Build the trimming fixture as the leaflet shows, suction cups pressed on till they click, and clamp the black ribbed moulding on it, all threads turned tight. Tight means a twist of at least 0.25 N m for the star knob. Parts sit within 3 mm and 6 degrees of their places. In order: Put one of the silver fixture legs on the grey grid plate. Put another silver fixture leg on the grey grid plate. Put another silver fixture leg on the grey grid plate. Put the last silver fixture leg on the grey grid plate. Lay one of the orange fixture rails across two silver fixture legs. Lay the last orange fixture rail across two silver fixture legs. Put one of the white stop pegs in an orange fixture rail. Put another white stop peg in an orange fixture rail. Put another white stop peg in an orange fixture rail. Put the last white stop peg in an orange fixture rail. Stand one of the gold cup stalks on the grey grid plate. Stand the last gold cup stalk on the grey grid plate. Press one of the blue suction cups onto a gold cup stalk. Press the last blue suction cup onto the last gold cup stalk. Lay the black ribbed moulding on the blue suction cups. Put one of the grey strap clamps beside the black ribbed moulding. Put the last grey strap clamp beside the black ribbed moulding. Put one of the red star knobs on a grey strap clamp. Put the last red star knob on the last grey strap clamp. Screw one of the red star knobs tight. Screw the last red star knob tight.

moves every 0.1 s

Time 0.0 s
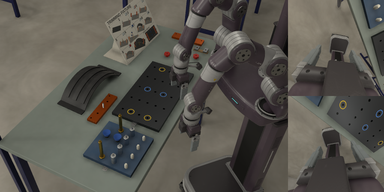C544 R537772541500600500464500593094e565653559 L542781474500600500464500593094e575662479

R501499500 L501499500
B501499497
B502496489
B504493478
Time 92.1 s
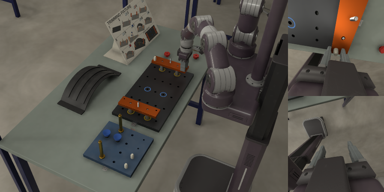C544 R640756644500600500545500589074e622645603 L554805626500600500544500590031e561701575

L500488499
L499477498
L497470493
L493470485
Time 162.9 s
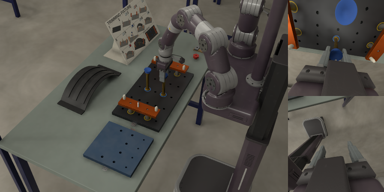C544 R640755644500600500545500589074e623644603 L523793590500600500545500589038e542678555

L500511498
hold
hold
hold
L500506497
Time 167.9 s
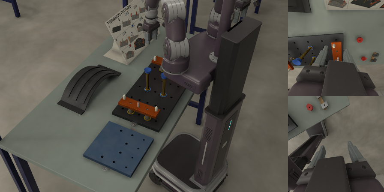C544 R633755678500600500567500574074e605645643 L505777655501600500566500575052e516668610

hold
hold
hold
hold
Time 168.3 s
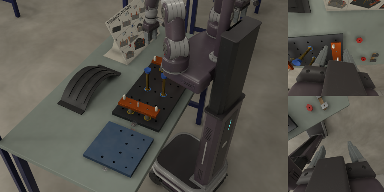C544 R632755678500600500567500574074e605644643 L505777656501600500566500575052e516668610

L490501494500504500500
L479504488500509500497
L468506482500514500500
L461508478500517500500
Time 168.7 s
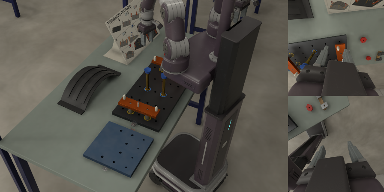C544 R633755679500600500567500574074e605645643 L498779652501600500575499567049e512669609

L457508475500519500500
L455508475500520501500
L455508475500520501500
L455509475500520501497
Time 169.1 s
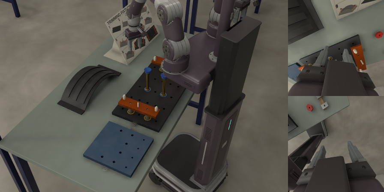C544 R632755678500600500567500574074e605645643 L480782642501600500590499543049e501671605

L455509475500520501497
L455509475500519501500
L455508475500519501500
L455508475500520501500
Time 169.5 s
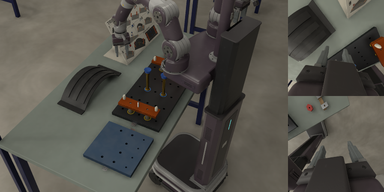C544 R632755678500600500567500574074e605645643 L464786634502600500598498520046e490675600

L456508475500520501500
L456509475499520501497
L455509475499520501500
L455508475500519501500
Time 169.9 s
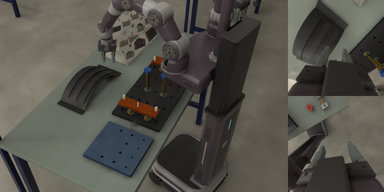C544 R632755678500600500567500574074e605645643 L443790623502600500599498488043e479681595

L455508475500519501500
L456508476500519501500
L459508477500518501500
L464508479500516501500
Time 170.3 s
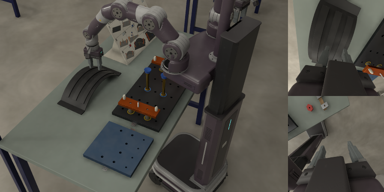C544 R632755678500600500567500574074e605645643 L427793614502600500594498465043e469689589

L474510485500512501500
L484512492500507501500
L493509497
hold
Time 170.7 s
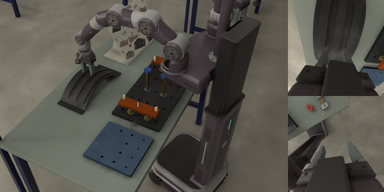C544 R632755678500600500567500574074e605645643 L417798609502600500587498451043e464696587

L501499500500500501500
hold
L501499499
hold
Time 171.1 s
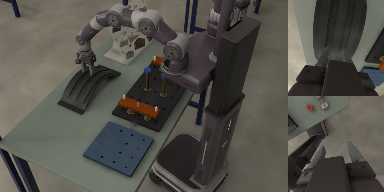C544 R632755678500600500567500574074e605645643 L417799609501600500587499451043e464696587

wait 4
L501499500
hold
hold
hold
L501507500500501501500
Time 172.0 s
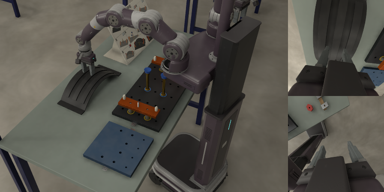C544 R632755678500600500567500574074e605645643 L417799609501600500587499451043e464696587

L500514500
L500517500
L500514500
L500508500
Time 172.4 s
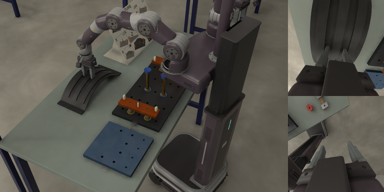C544 R632755678500600500567500574074e605645643 L417805610500600500587500451043e463700588

hold
hold
L501499499501500500496
L501499499
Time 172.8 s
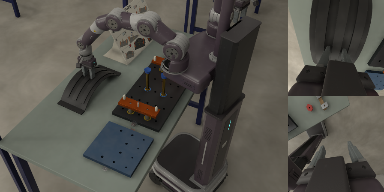C544 R632755678500600500567500574074e605645643 L417806610500600501587500451039e463701588

L501499499500500500496
hold
L501499500500500500496
hold
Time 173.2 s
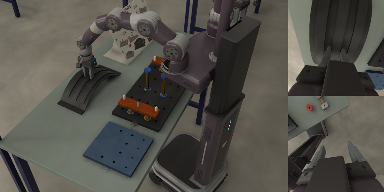C544 R632755678500600500567500574074e605645643 L417806610500600500587500451031e463701588

L500499499500500500496
hold
L500499499500500501496
hold
